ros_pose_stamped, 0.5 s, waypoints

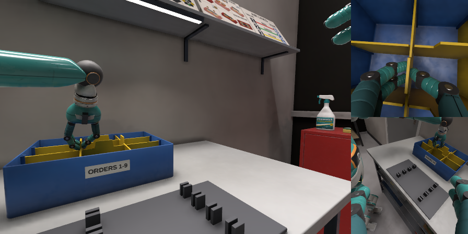R 376 -111 318, -3 85 -52, 97 16 20, 126, tips 0 -75 146, 12 74 147, -12 74 147. L 574 485 111, 20 40 -90, 78 -62 -10, 0, tips 0 7 145, 12 -8 146, -12 -8 146. Base. Camera 194 30 236, 94 32 -7, 33 -95 0
right_pose: {position: {x: 0.3764, y: -0.1112, z: 0.3180}, orientation: {x: -0.527, y: -0.696, z: -0.378, w: 0.310}}
right_gripper: {position: 0.1261}
right_thumb: {thumb_x: 0.0000, thumb_y: -0.0749, thumb_z: 0.1456}
right_index: {index_x: 0.0115, index_y: 0.0736, index_z: 0.1467}
right_middle: {middle_x: -0.0115, middle_y: 0.0736, middle_z: 0.1467}
left_pose: {position: {x: 0.5743, y: 0.4853, z: 0.1110}, orientation: {x: -0.881, y: -0.414, z: -0.179, w: 0.140}}
left_gripper: {position: 0.0000}
left_thumb: {thumb_x: 0.0000, thumb_y: 0.0067, thumb_z: 0.1445}
left_index: {index_x: 0.0115, index_y: -0.0082, index_z: 0.1461}
left_middle: {middle_x: -0.0115, middle_y: -0.0081, middle_z: 0.1462}
base: {forward: 0.0000, left: 0.0000, turn_left: 0.000}

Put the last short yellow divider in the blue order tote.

right_pose: {position: {x: 0.3768, y: -0.1110, z: 0.3179}, orientation: {x: -0.527, y: -0.695, z: -0.378, w: 0.310}}
left_pose: {position: {x: 0.5746, y: 0.4853, z: 0.1165}, orientation: {x: -0.881, y: -0.414, z: -0.180, w: 0.140}}
left_gripper: {position: 0.0153}
left_thumb: {thumb_x: 0.0000, thumb_y: 0.0179, thumb_z: 0.1449}
left_index: {index_x: 0.0115, index_y: -0.0185, index_z: 0.1466}
left_middle: {middle_x: -0.0115, middle_y: -0.0173, middle_z: 0.1468}
base: {forward: 0.0000, left: -0.0002, turn_left: 0.000}
